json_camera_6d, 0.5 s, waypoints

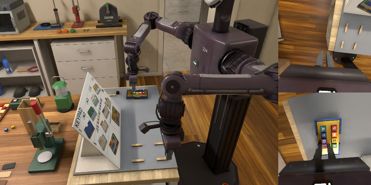R -33 -19 1381, 3 83 55, 0 56 -83, 17. L 103 221 762, 3 83 56, -9 -55 83, 10. Base. Camera 800, -3 -83 -56
{"right": {"position": [-0.033, -0.019, 1.381], "rotation": [1.000, -0.023, -0.019, -0.003, 0.555, -0.832], "gripper": 0.017}, "left": {"position": [0.103, 0.221, 0.762], "rotation": [-0.996, 0.073, -0.061, -0.091, -0.552, 0.829], "gripper": 0.010}, "base": [0.000, 0.000, 0.000]}

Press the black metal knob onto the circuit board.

{"right": {"position": [-0.033, -0.019, 1.380], "rotation": [1.000, -0.023, -0.020, -0.004, 0.551, -0.834], "gripper": 0.032}, "left": {"position": [0.103, 0.220, 0.762], "rotation": [-0.996, 0.072, -0.061, -0.091, -0.552, 0.829], "gripper": 0.010}, "base": [0.000, 0.000, 0.001]}
